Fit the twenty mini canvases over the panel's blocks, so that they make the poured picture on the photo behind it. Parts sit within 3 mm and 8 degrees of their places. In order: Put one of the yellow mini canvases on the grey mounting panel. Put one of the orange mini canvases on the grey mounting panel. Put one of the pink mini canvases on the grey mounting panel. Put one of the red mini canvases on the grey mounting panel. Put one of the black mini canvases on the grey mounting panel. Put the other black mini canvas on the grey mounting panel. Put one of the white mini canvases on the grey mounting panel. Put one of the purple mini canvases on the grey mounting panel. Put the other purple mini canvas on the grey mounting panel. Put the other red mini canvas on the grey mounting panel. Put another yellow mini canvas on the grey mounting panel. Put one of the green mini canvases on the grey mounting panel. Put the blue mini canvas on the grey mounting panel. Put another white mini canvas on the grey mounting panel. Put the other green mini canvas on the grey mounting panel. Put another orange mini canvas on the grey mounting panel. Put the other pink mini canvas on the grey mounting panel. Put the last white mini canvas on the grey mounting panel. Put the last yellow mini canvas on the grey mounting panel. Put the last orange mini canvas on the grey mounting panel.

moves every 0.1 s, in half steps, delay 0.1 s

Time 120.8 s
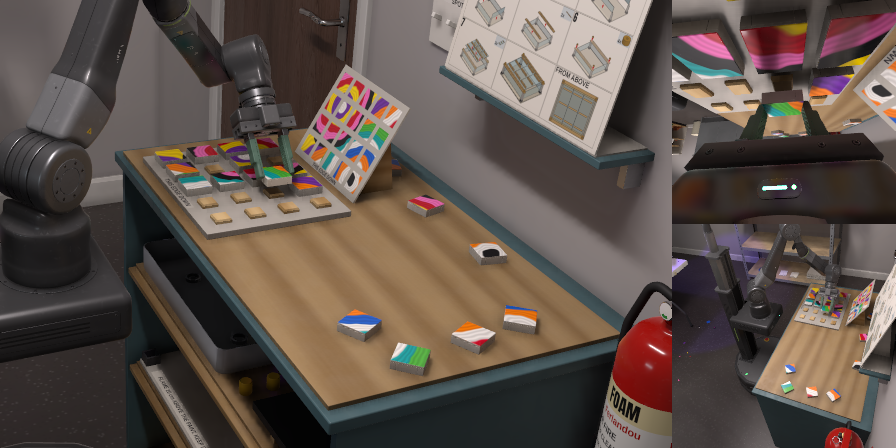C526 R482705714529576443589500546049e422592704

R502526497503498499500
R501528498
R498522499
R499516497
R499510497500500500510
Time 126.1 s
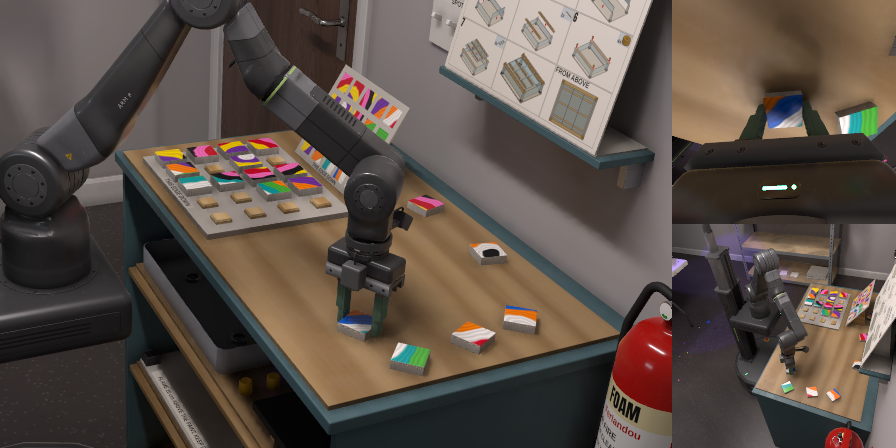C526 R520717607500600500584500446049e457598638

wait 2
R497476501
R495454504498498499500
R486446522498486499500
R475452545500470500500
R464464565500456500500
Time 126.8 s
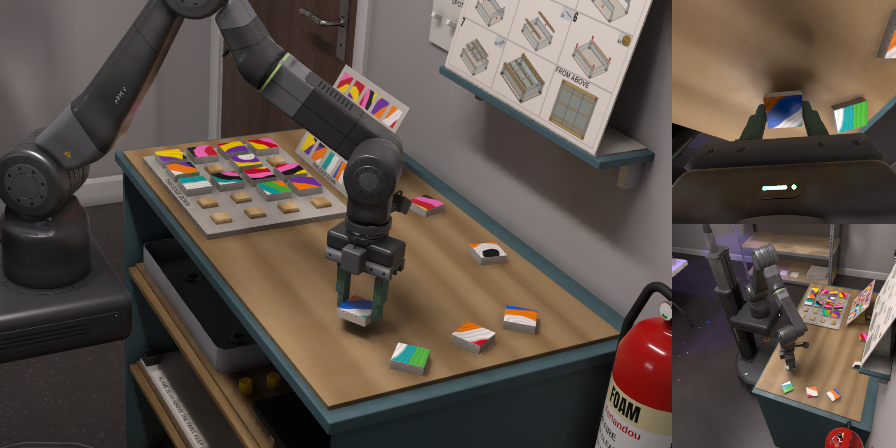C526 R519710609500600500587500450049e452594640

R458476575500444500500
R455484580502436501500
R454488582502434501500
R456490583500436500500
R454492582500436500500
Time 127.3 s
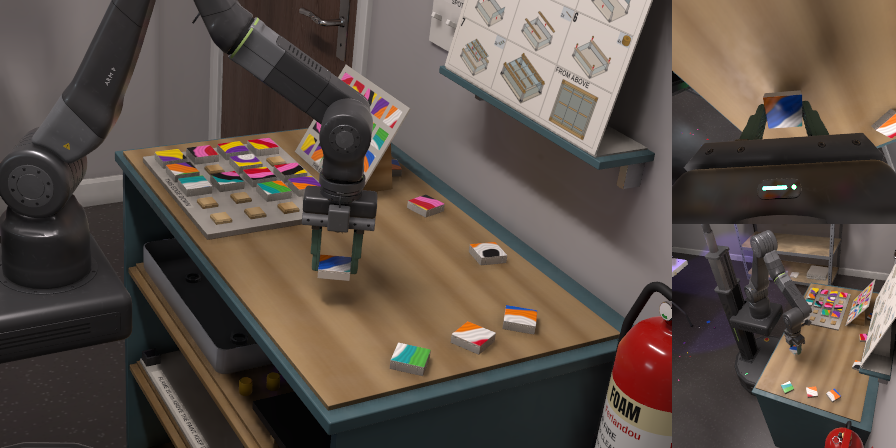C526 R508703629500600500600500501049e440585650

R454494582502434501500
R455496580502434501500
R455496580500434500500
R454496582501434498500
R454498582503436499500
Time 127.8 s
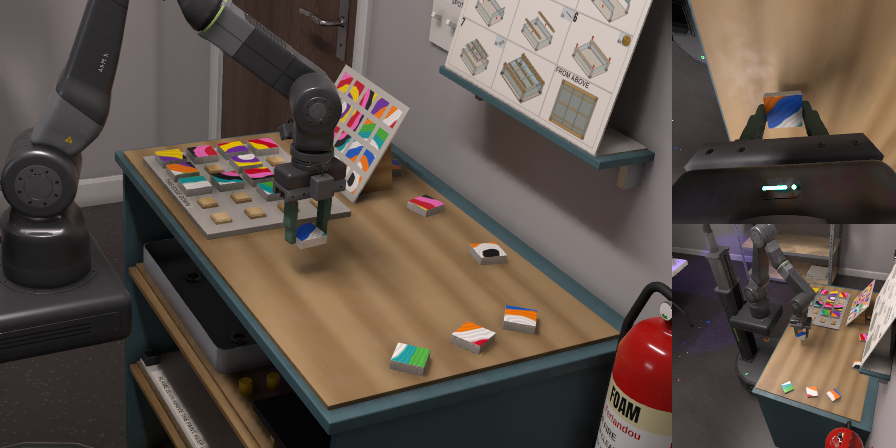C526 R496702652500600499580500561049e429580659

R454500582502436501500
R455500585500434500500
R455500585500434500500
R453502584502436501500
R453504584502436501500
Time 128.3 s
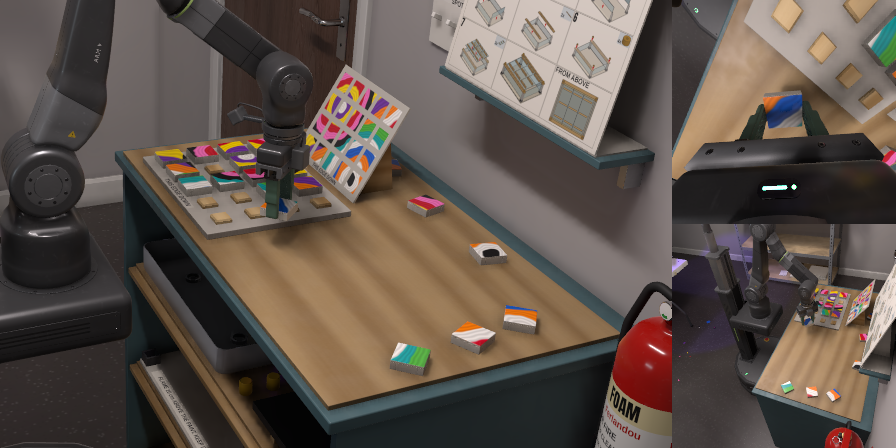C526 R484702675501600499528500596049e419578665

R453506584502438501500
R455506585502440501500
R459508578500446500500
R462510568500456500500
R469512556502468501500
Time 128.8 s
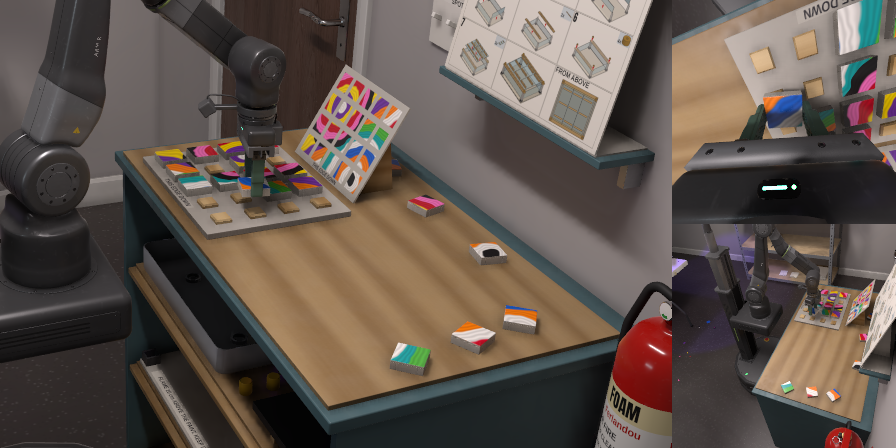C526 R471704700500600499466501594049e414578674

R476512544502480501500
R486508524502492501500
hold
hold
R501498498500500500500
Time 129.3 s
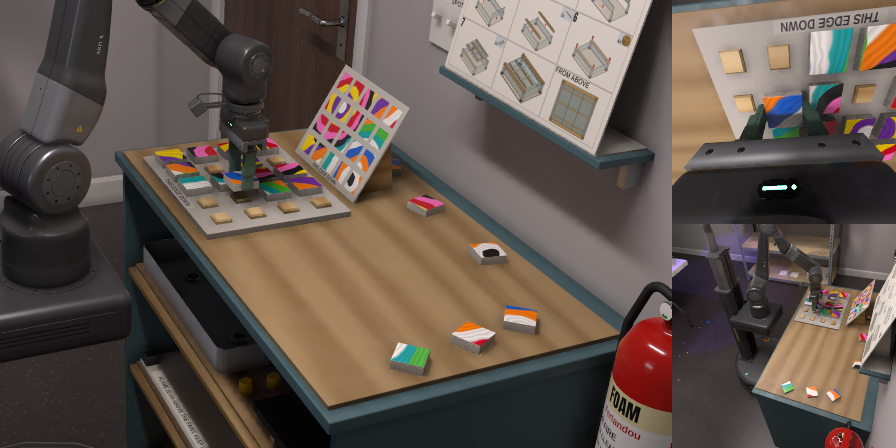C526 R466706708500600500454500589049e413579677

R500502500
R498514499
R498526499
R500528500
R500522500
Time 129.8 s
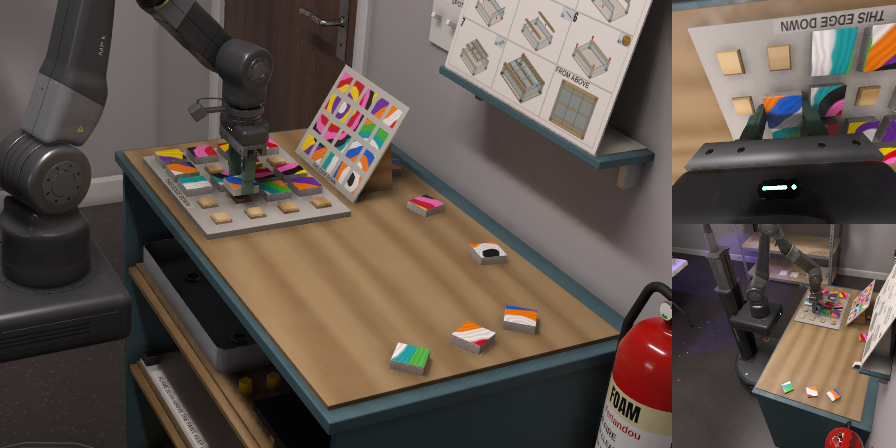C526 R466710708500600500454500589049e415579679

R498516499
R499512497500502500510
R498508499500502500507
hold
R498500499
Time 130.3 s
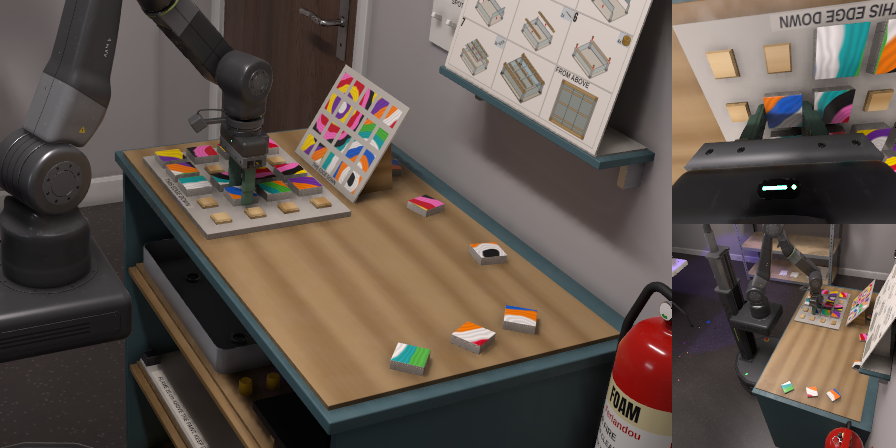C526 R466714708500600500455500589058e418581682

hold
hold
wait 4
R502500497
hold
hold
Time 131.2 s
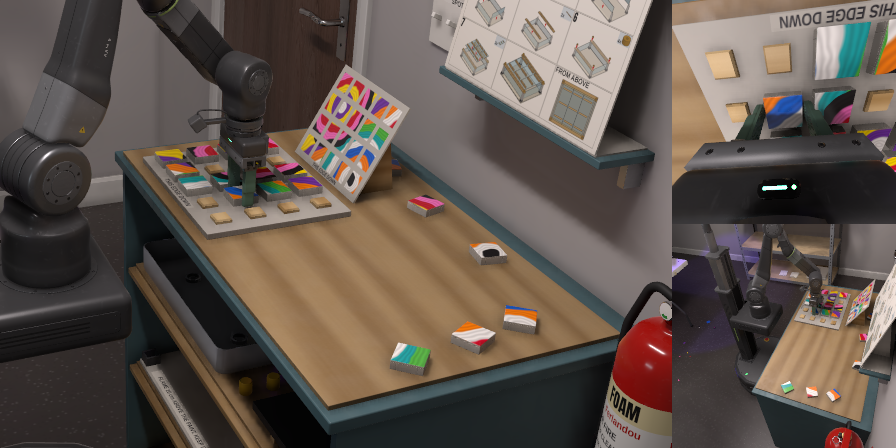C526 R467714708500600500455500589056e419581682

hold
R498476499
R500454496
R518448476500504500500
R542456455500512500508
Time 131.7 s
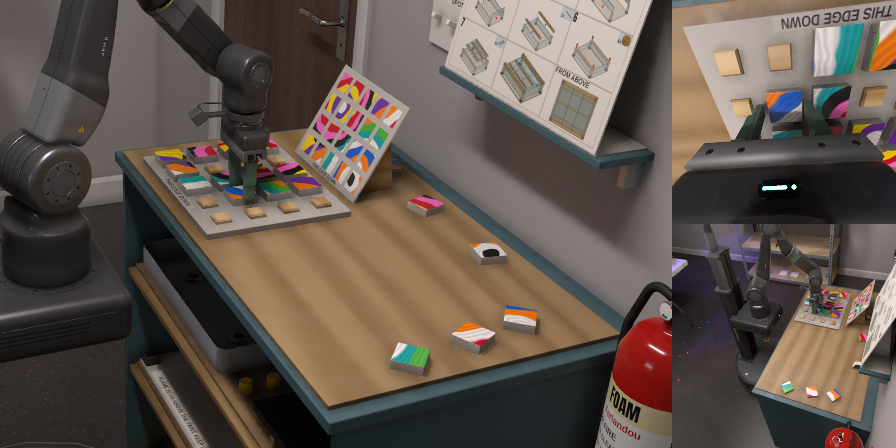C526 R467709708500600500455500589056e415579678

R561470436500520500500
R575480420500524500500
R581488413500526500500
R582492411498528499500
R582494411498530499500
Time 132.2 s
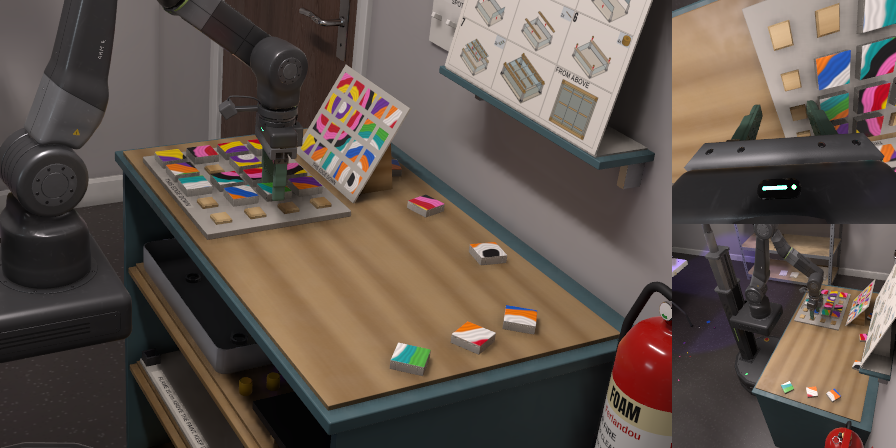C526 R484701689499600501472499596064e420579670

R582496411498530499500
R582498411498528499500
R582500411498528499500
R582500411498528499500
R581500413498528499500
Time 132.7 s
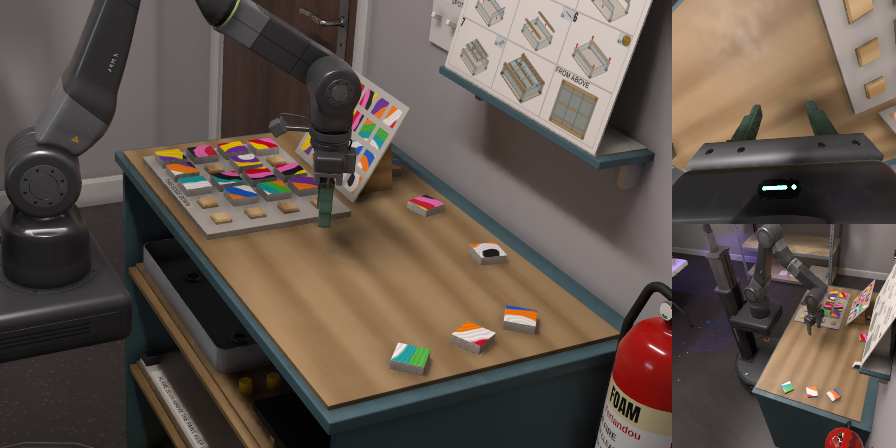C526 R507700665499600500500500600064e435584664

R581502413500528500500
R581504413501528498500
R581504413499528497500
R579504412498528499500
R579504413498528499500
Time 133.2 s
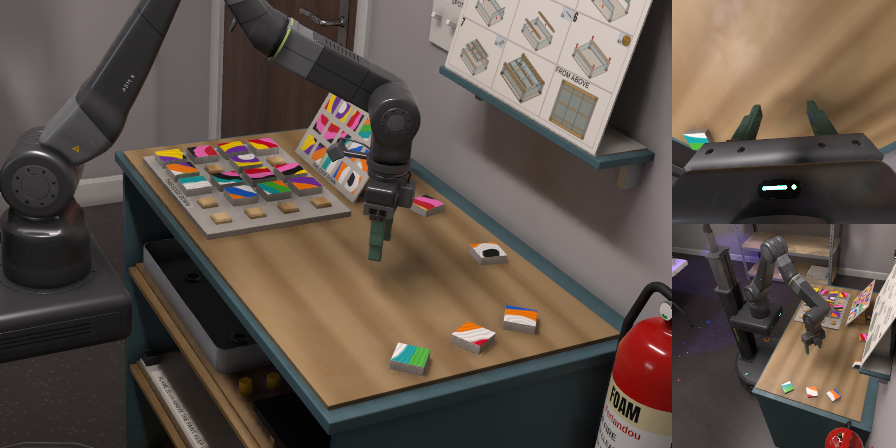C526 R530701640500600501527499596064e453593654

R580506414498526499500
R579508416498526499500
R576510419499524497500
R567510425499520497500
R557510436500516500500
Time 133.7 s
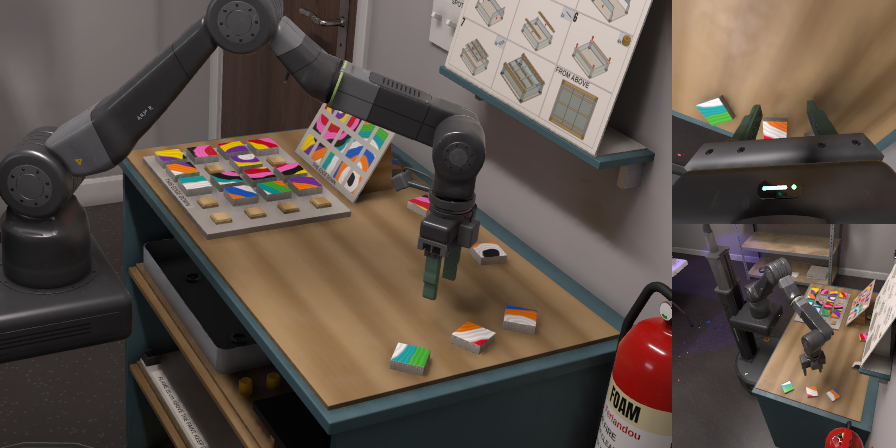C526 R552704616500600500550500587064e470610642

R546510450500510500500
R534510464499506497500
R515504481499504497500
R503500495
hold
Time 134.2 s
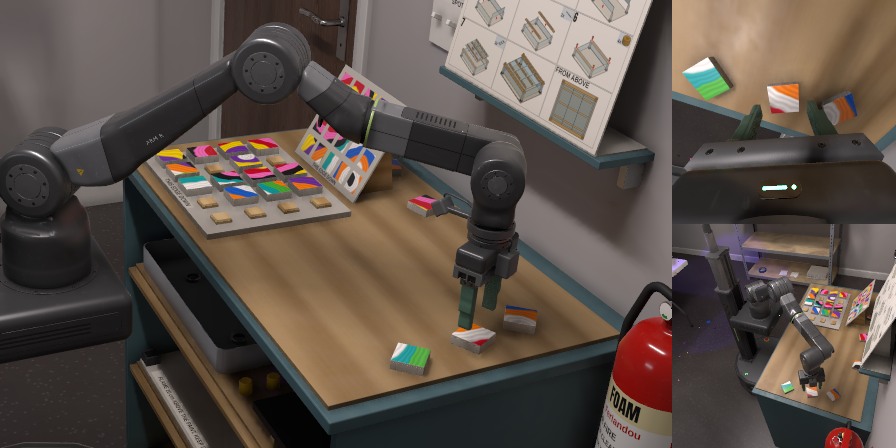C526 R564707603500600501558500581064e480623635

hold
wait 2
R496496503
hold
R498496503
hold
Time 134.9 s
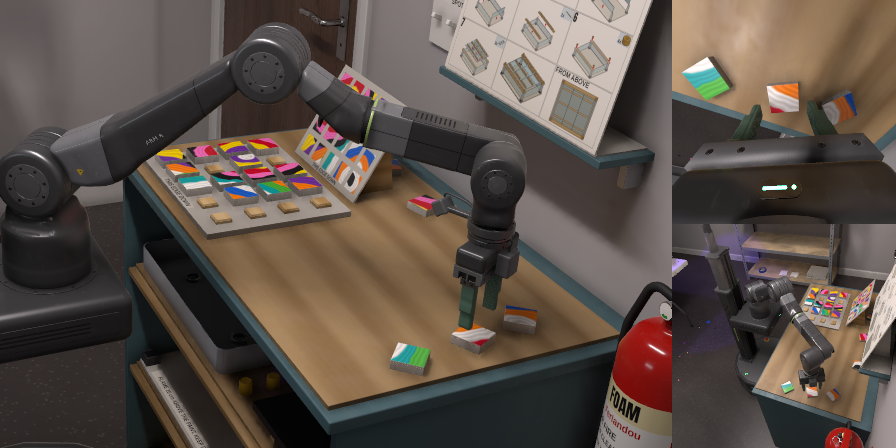C526 R564707603500600500558500581064e480623636

hold
hold
R496522500
R495544502
R497546501
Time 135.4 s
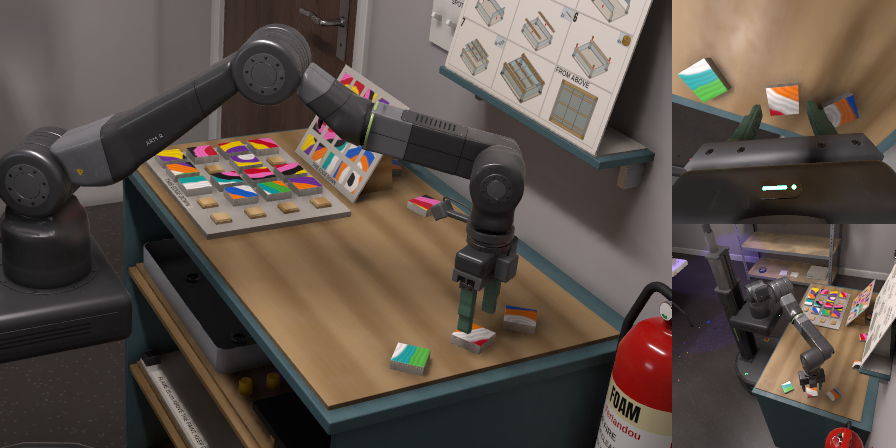C526 R563712603500600500558500581064e481625635

R499534502500500500476
R497520501
R497506501
hold
hold
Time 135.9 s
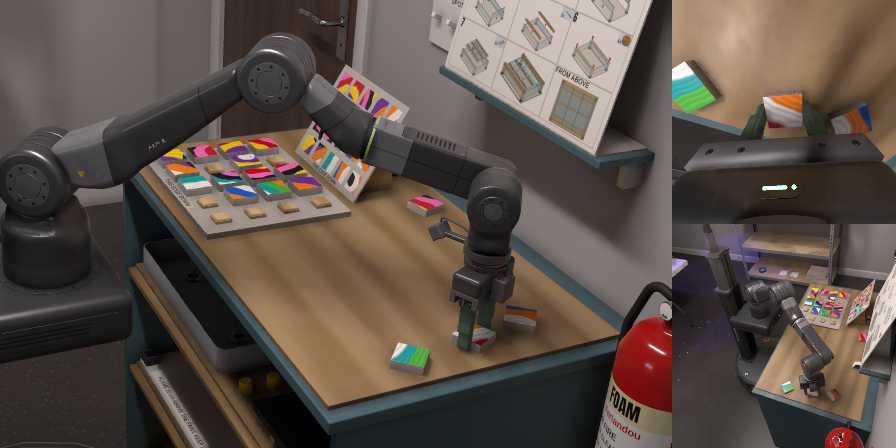C526 R563717603500600500558500581049e482627635

hold
hold
R497498501
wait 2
R497476501
R495454504
R486446522500502500500
R473452544500504500500
R459462569500508500500
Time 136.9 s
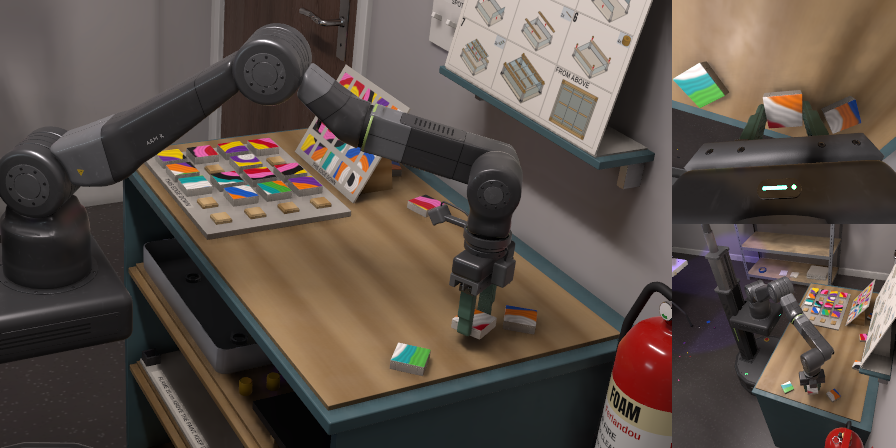C526 R562710605500600501559499581049e479622637

R448474585499512502500
R443482594499514502500
R442488598500514500500
R440490599500514500500
R440492599500514500500
